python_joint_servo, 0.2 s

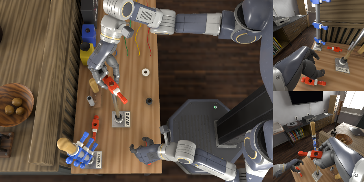R joints 9 83 -29 66 72 -94 27, 559 21 1168, -30 50 -81, 86 50 0, 12, tips 15 27 124, 15 63 125, 7 45 63, -10 43 56, -22 41 51. L joints 102 20 -113 120 8 -62 64, 462 158 836, 29 -50 -82, -86 -51 0, 26, tips 16 -18 125, 15 -76 125, 7 -43 74, -10 -41 66, -21 -39 60. Torso joints 533. Base. Camera 480 329 1920, -1 -35 -94, -100 0 1
right.servo_j([0.149, 1.443, -0.499, 1.149, 1.248, -1.643, 0.466])
right.gripper.move(0.012)
right.move_thumb(0.015, 0.027, 0.124)
right.move_index(0.015, 0.063, 0.125)
right.move_middle(0.007, 0.045, 0.063)
right.move_ring(-0.010, 0.043, 0.056)
right.move_little(-0.022, 0.041, 0.051)
left.servo_j([1.772, 0.351, -1.979, 2.093, 0.144, -1.089, 1.112])
left.gripper.move(0.026)
left.move_thumb(0.016, -0.018, 0.125)
left.move_index(0.015, -0.076, 0.125)
left.move_middle(0.007, -0.043, 0.074)
left.move_ring(-0.010, -0.041, 0.066)
left.move_little(-0.021, -0.039, 0.060)
torso.move(0.533)
base.move(0.000, 0.000, 0.000)

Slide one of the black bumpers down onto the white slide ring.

right.servo_j([0.154, 1.419, -0.500, 1.166, 1.243, -1.632, 0.461])
right.gripper.move(0.000)
right.move_thumb(0.017, 0.043, 0.120)
right.move_index(0.017, 0.047, 0.120)
right.move_ring(-0.011, 0.042, 0.057)
right.move_little(-0.021, 0.041, 0.051)
left.move_index(0.015, -0.075, 0.125)
left.move_ring(-0.010, -0.041, 0.065)
